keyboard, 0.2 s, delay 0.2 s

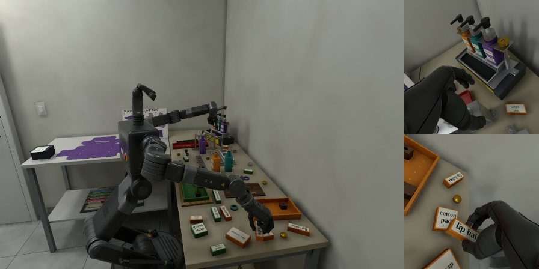R 228 643 721, 0 100 0, 98 0 -19, 24, tips 15 27 124, 24 65 125, 6 66 125, -10 43 56, -22 42 51. L 112 531 1764, 19 98 3, 17 0 -99, 68, tips 15 -5 124, 24 -88 126, 6 -88 125, -10 -40 66, -21 -39 60. Base. Camera 719, 0 32 95, 100 0 0

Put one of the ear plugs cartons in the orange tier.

R> x15 B 29 5 5.1
